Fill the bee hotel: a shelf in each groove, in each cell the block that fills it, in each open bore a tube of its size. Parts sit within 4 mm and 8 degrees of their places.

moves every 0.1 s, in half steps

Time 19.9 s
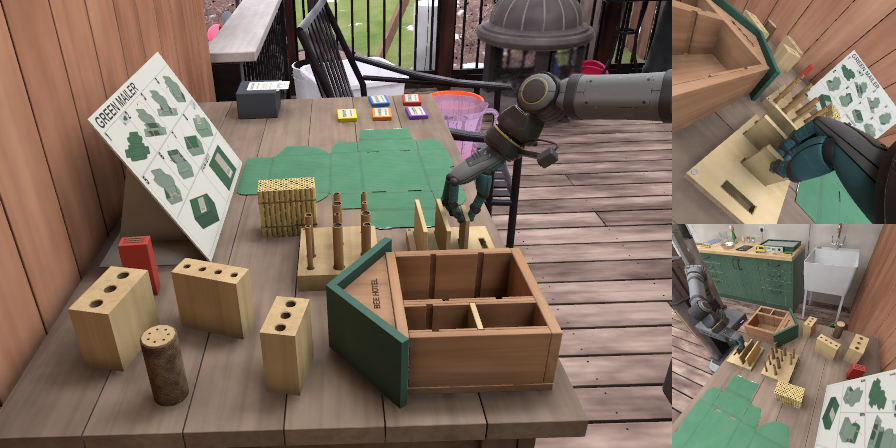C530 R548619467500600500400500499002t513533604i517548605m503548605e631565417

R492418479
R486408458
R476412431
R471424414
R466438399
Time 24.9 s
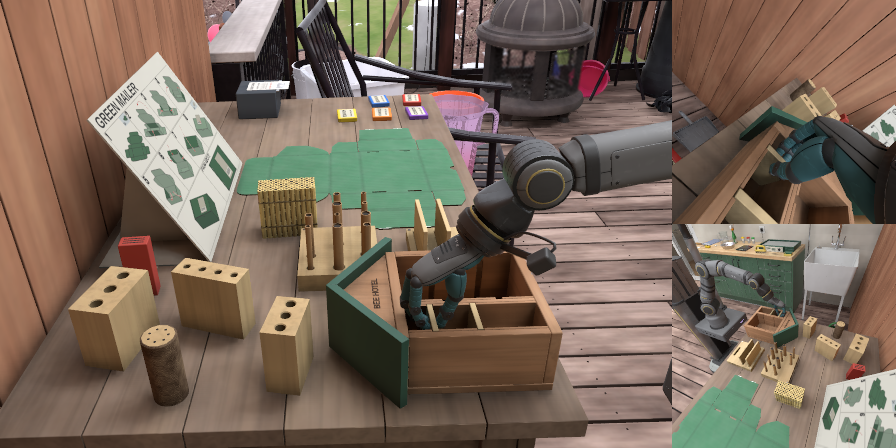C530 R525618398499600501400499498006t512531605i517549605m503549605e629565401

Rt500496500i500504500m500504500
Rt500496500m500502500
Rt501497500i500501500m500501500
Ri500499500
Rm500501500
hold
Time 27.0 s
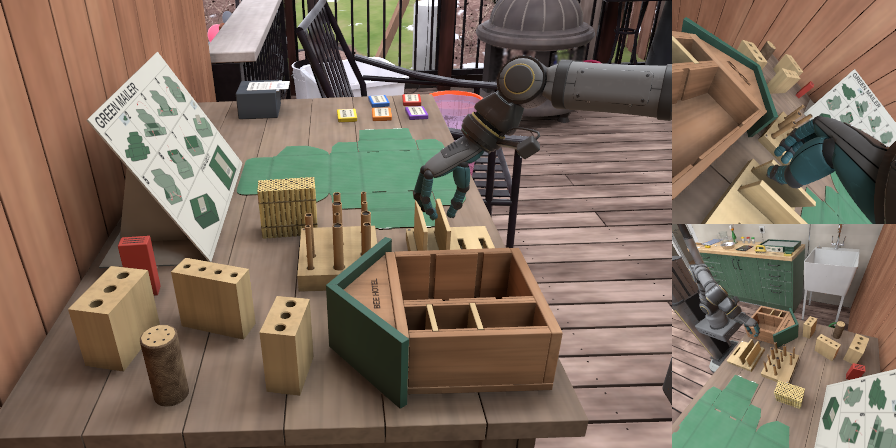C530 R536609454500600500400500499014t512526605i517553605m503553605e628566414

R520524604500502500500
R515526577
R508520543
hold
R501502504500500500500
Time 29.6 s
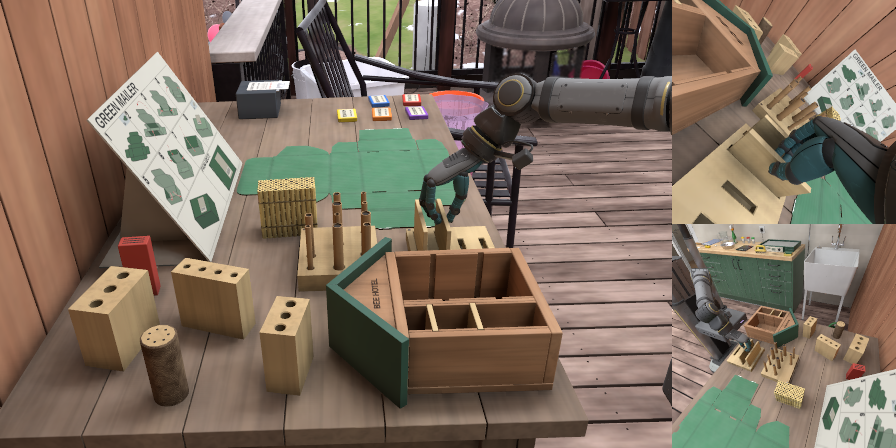C530 R539619466500600500400500499005t512531605i517549605m503548606e624568418

Rt500498500i500496500
Ri500496501
Rt501506498i500499499m500498499
Rt501512497i500497498m500496499
Rt502516495i500494496m500495498
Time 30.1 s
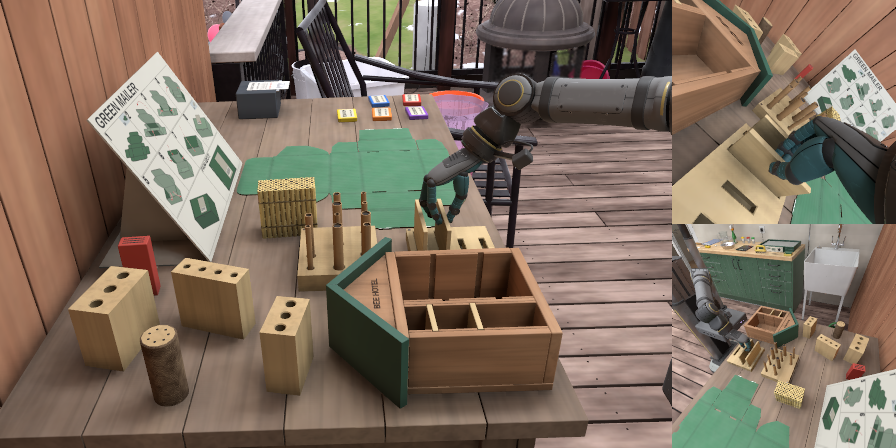C530 R539619466500600500400500499004t513531604i518548605m504548605e624568418

Ri500492496m500495498
hold
Rt501512496
Ri499492497
hold
hold
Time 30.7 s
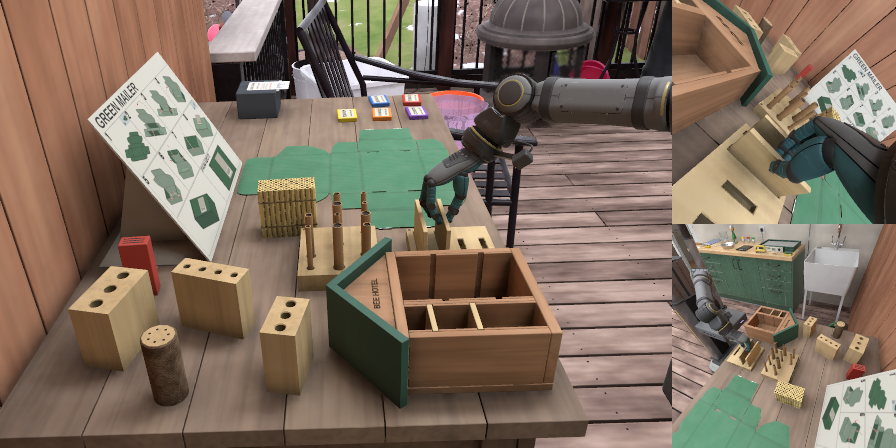C530 R539619466500600500400500499003t513533604i518548605m504548605e624568418

R500472500
R500444498
R503414485
R506402466
R511402441
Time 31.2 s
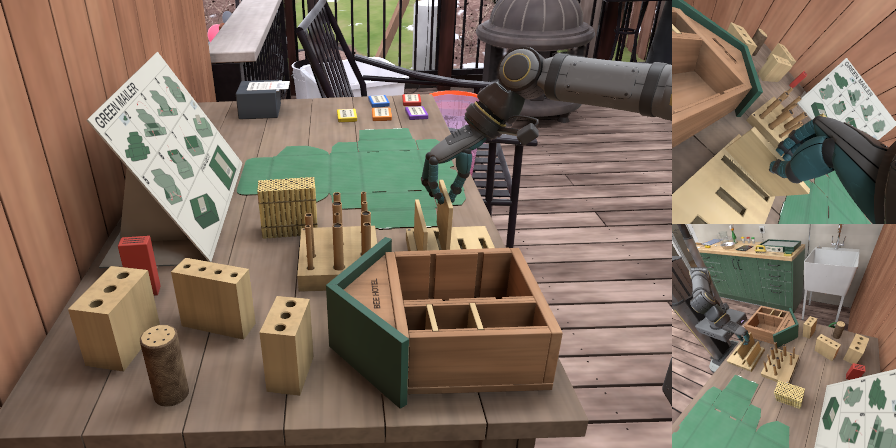C530 R539609465500600500400500499003t513533604i518548605m504548605e626567418

R513414422
R518430405
R520446394
R521462386
R520474384
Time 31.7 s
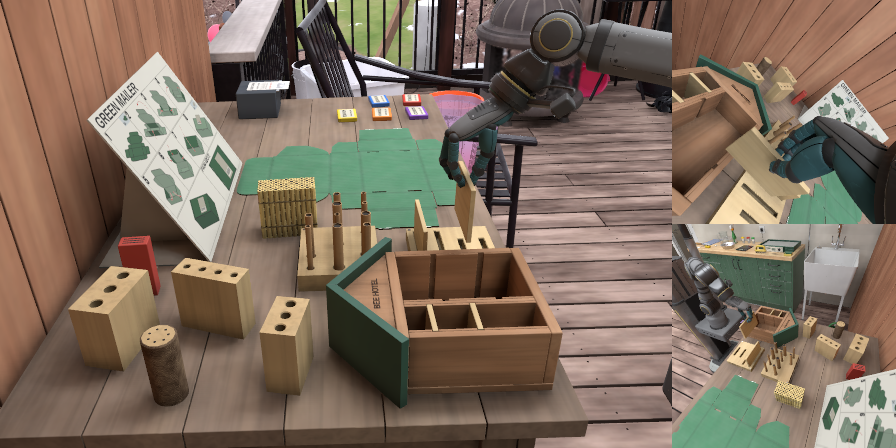C530 R543592443500600500400500499003t513533604i518548605m504548605e637563412

R520492384500500498500
R519506388
R516522413
R511530441
R504524471
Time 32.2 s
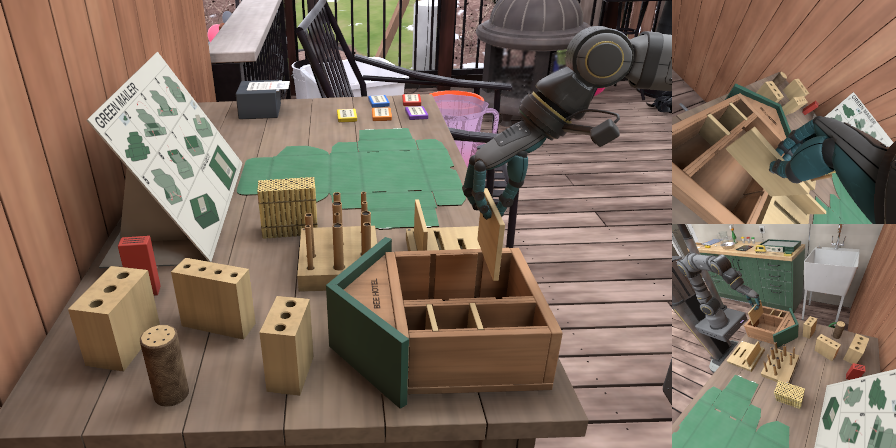C530 R547593423500600500400500500003t513533604i518548605m504548605e649561411

hold
hold
R500500502500500500500
hold
hold
Rt500512495m500494497
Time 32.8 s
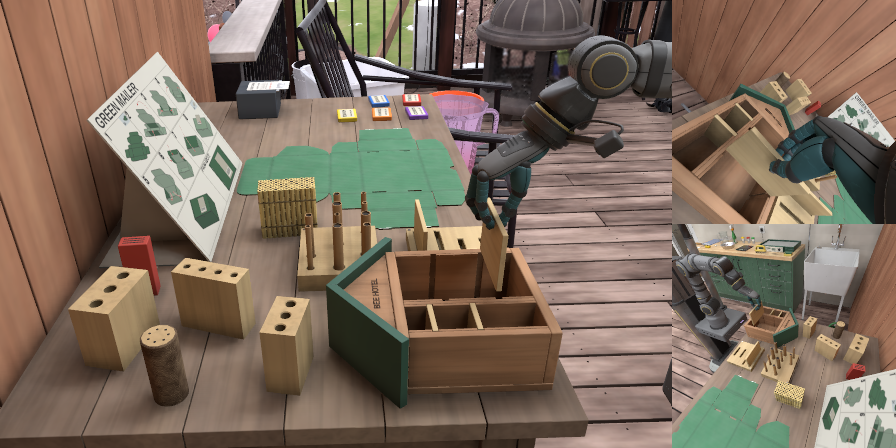C530 R547595420500600500400500499003t513533604i518548605m504548605e650561411

hold
hold
R496500503
hold
hold
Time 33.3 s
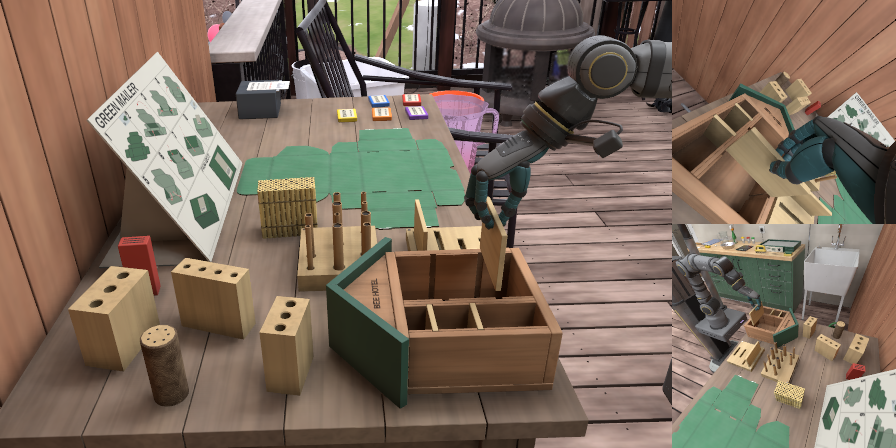C530 R547595420500600500400500499002t513533604i518547605m503547605e649561411

hold
R500500498506498499500
R501502494512496498500
R500504492514494499500
R500506492514494499500
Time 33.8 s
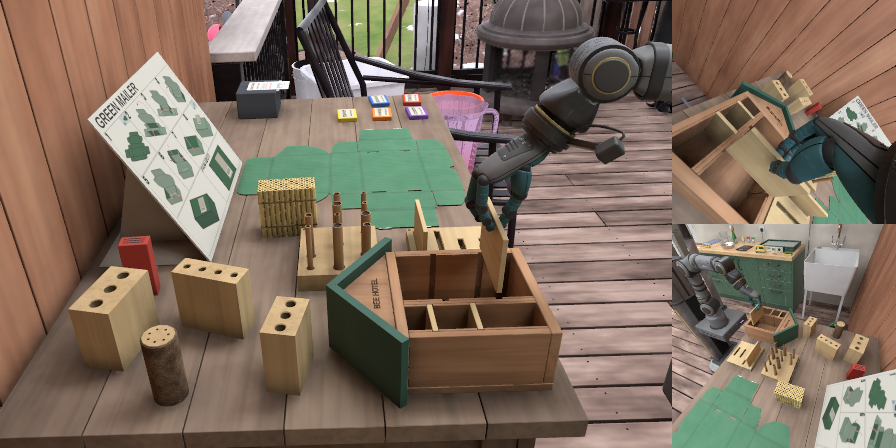C530 R547596420501600507400501497002t513533604i518547605m503547605e649561411

R499508496
R500512498
R500512498
R500510498
R498510502494500499500
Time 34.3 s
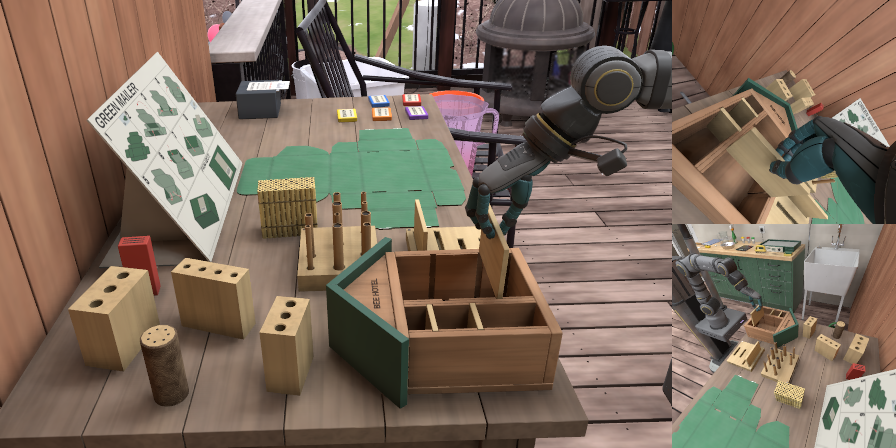C530 R547598419501600509400501496002t513533604i518547605m503547605e650561411

R500514508487500498500
R500512510
R499506506
R498500502498500500500
hold
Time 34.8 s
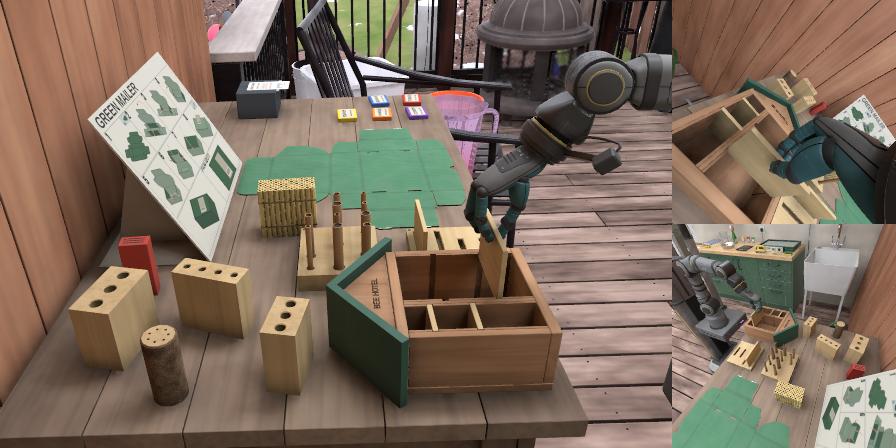C530 R547600420502600504400502496002t513533604i518547605m503547605e649561411

hold
R500528502t500511496
R498556502
R498580502
R498584502
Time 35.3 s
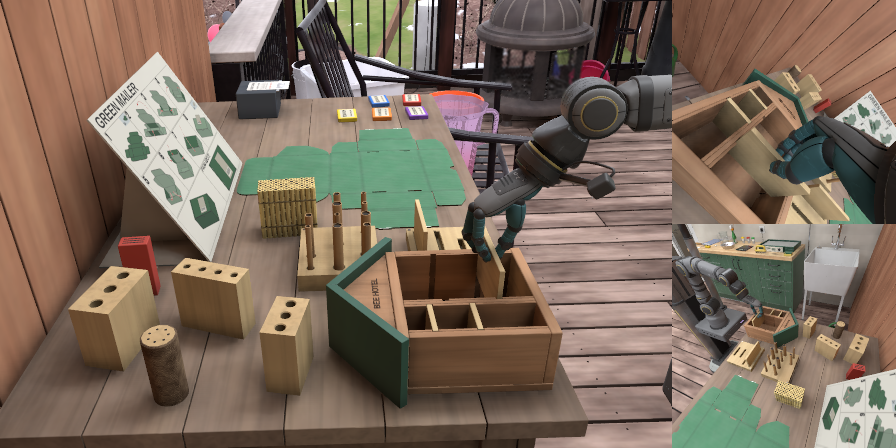C530 R547610420501600504400502496002t512532604i518547605m503547605e650561411

R498570502
R500550502t500509497i499494498m501495498
R500526502t500503499i500498499m500498499
Rt500499500i500501500m500501500
Rt500499500i500501500
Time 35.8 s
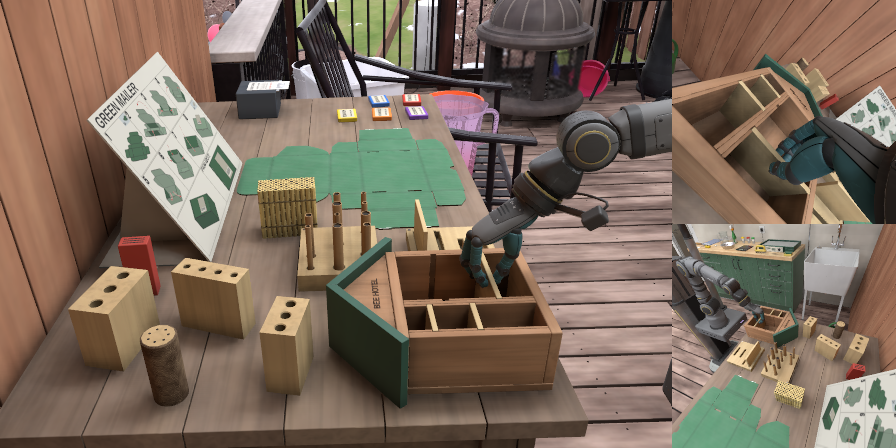C530 R547618420501600504400501496004t512531604i518548605m503548605e649561411

R498500500t500498500i500502500m500502500
Rt500498500i500502500m500503500
Rt500497500i500503500m500503500
Rt500497500i500502500
hold
Rm500501500
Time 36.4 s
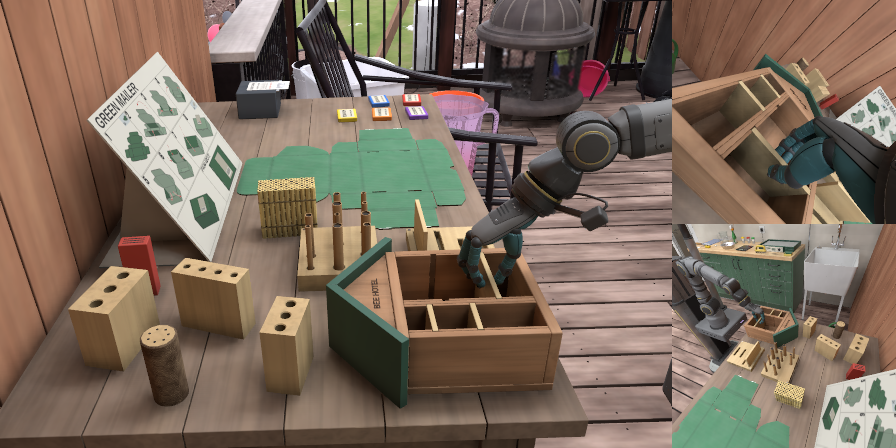C530 R547618420501600504400502496013t512527604i518552605m503552605e649561411

Ri500501500
hold
Rt500499500
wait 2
R500476500
R498454502
R494442513498500500500
R488450531
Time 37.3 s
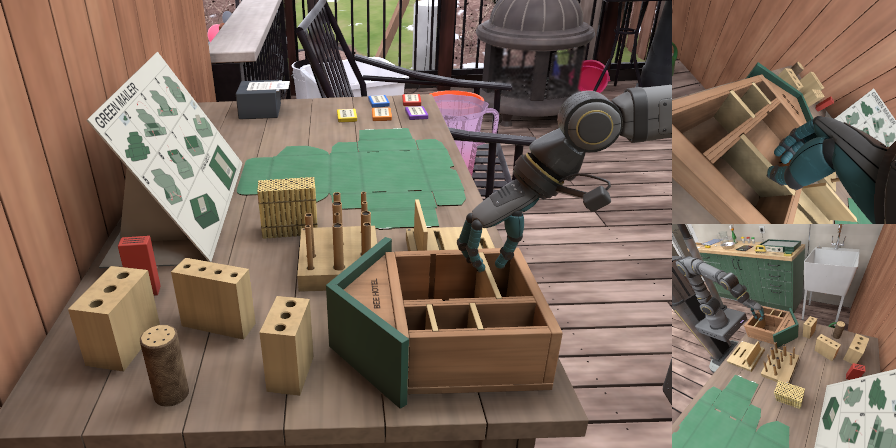C530 R547611421501600503400501496014t512526604i518553605m503552605e649561411

R477464561498502498500
R466478588498502500500
R459490606498502500500
R457498612498502502500
R455504615498504502500
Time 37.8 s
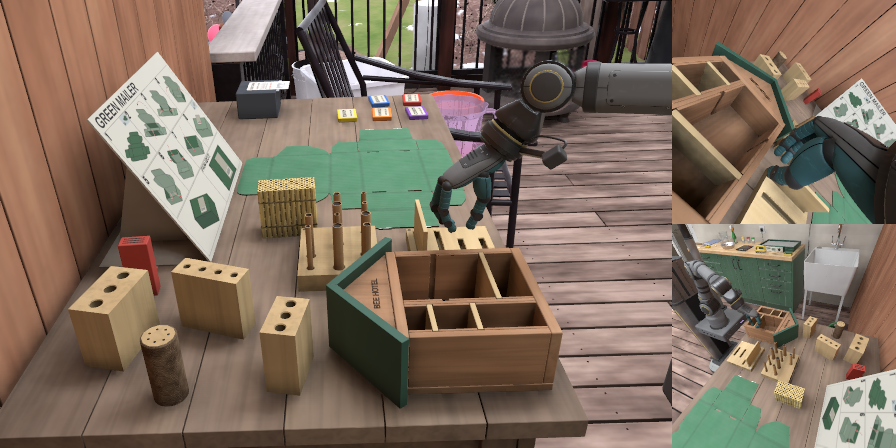C530 R540607439501600502400502497014t512526604i518553605m503552605e637563411

R455510617498504502500
R457516614
R460522608496502503500
R468528586
R477528561
